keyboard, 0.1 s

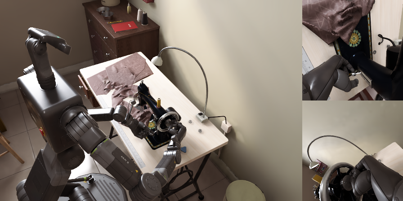R 115 1031 964, -42 0 91, 91 0 42, 0, tips 21 44 80, 17 47 124, 6 44 75, -10 40 66, -22 38 60. L 7 1142 975, 88 21 -42, 3 -92 -39, 13, tips 15 -27 124, 15 -67 125, 6 -43 74, -10 -40 66, -21 -39 60. Base. Camera 1967, 0 67 74, 100 0 0

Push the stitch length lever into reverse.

R> a12 r14 s7 index -1 1 0
